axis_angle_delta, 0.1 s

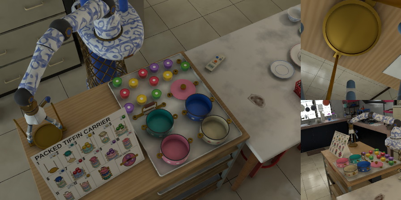R 439 -507 103, 0 1 -100, 100 3 0, 142, tips 0 -82 147, 71 41 147, -71 41 147. Base. Camera 1310 -387 1419, -49 25 -84, 47 89 -1

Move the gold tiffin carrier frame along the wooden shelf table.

position: 0.0 -0.2 -3.8; rotation: -0.68 -0.44 -0.58 0.9; thumb: 0.0 0.0 0.0; index: 0.0 0.0 0.0; middle: 0.0 0.0 0.0
